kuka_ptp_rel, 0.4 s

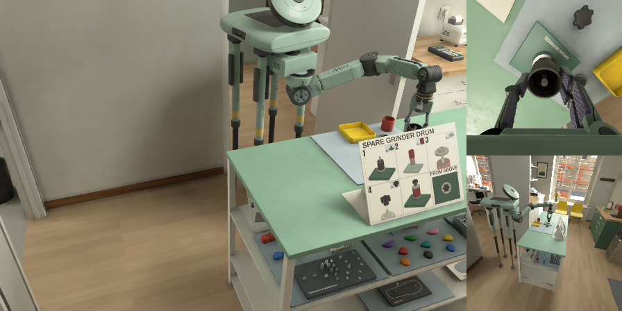R joints -64 112 83 77 -111 -101 -133, 750 210 1015, 0 0 -100, -90 -43 0, 54. Torso joints 617. Base. Camera 1624 -1267 1891, -70 45 -55, 54 84 0

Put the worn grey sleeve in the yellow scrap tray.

PTP_REL {A1 1.27, A2 4.57, A3 -2.31, A4 -5.36, A5 -2.94, A6 -5.02, A7 2.07}
GRIP(42.6)
SET_torso({t1 1.0})
